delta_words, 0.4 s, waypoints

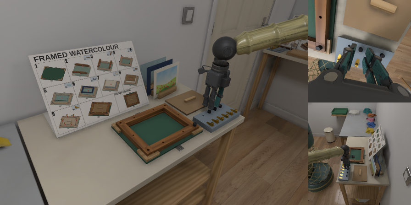R 268 439 737, 0 100 0, 78 0 62, 28. Camera 1316, 3 52 85, 100 -5 0

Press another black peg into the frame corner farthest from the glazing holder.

R right 3 down 13 away 3 tipaway 0
